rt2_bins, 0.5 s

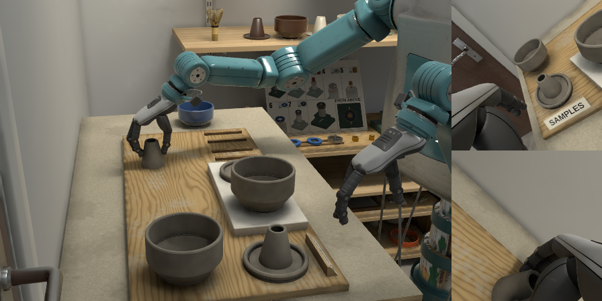R 622 -399 58, 0 0 -100, 97 -22 0, 40, tips 15 18 124, 21 72 126, 4 73 126. L 397 152 138, -5 0 -100, -100 0 5, 96, tips 15 12 123, 21 -106 124, 4 -106 125. Camera 917 758 555, -36 -85 -39, -92 39 1

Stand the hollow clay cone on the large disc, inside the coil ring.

0 95 160 157 127 128 158 188 128 128 128 128 128 128 128 128 128 128 128 128 128 128 128 0 128 128 128 128 128 128 128 128 128
